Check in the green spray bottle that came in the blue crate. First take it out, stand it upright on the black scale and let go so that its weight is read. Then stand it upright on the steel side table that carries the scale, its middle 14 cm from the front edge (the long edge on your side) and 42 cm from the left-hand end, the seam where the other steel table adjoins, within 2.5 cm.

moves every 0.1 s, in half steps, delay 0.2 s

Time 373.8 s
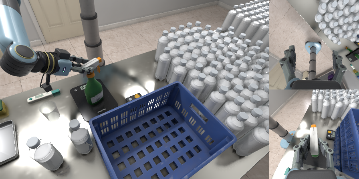C550 R461605362556558559572500431024e400545397 L575554498499600500477500403104e512511544

R506476508500492500500
R515456517500486500500
R530452539500476500500
R544464560500470500500
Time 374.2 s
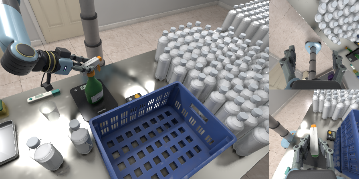C550 R462603363554559561575500434024e400544397 L575554498499600500477500403104e512511544

R556480574501470498500
R562490583501478498500
R563496587501488498500
R562496589501496498500
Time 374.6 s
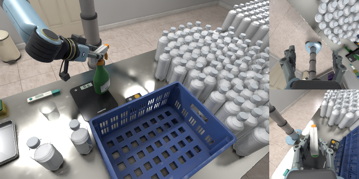C550 R472597375540560570586501450024e402543396 L575554498499600500477500403104e512511544

R562496589
R563498587
R557514579
R548532566
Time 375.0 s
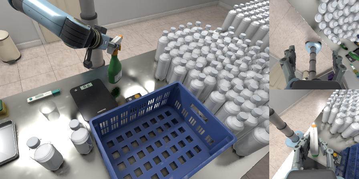C550 R485597393538560571588500453024e400546398 L575554498499600500477500403104e512511544

R529544541
R511546518
R501538504
R499528502
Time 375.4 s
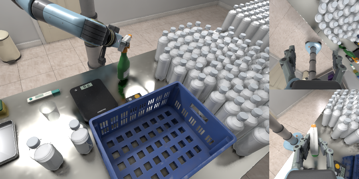C550 R494605404538559571588500453024e403556402 L575554498499600500477500403104e512511544

R500514500
hold
hold
hold
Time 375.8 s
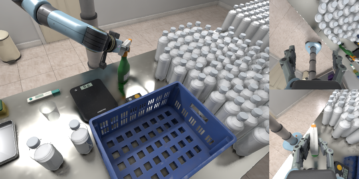C550 R494609404538559571588500453024e405561405 L575554498499600500477500403104e512511544

R499504502500500500523
hold
hold
hold
hold
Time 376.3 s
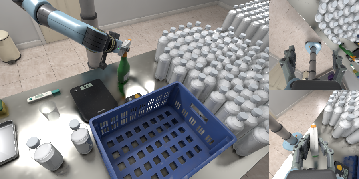C550 R494610405538559571588501453032e406561405 L575554498499600500477500403104e512511544

hold
R497496497500500500540
R488478479500500500540
R478456457500500500540
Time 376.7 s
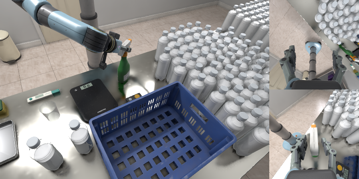C550 R494610405538559571588501453047e406561405 L575554498499600500477500403104e512511544

R468436442500500500540
R465428439500500500528
R466428441
R470438449
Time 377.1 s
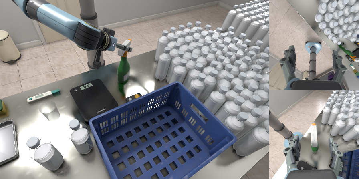C550 R489601396538559571588501452093e404554401 L575554498499600500477500403104e512511544

R482462469
R493484489
hold
hold
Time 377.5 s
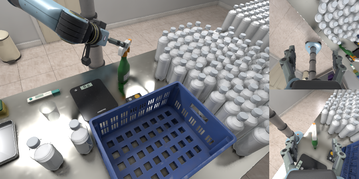C550 R484590387538559571588500452100e402543396 L575554498499600500477500403104e512511544

hold
hold
hold
hold
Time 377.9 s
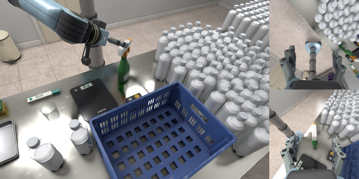C550 R484590387538559571588501452100e402543396 L575554498499600500477500403104e512511544

hold
hold
hold
hold
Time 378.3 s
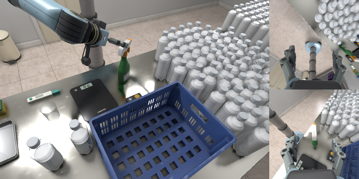C550 R484590387538559571588501452100e402543396 L575554498499600500477500403104e512511544

done
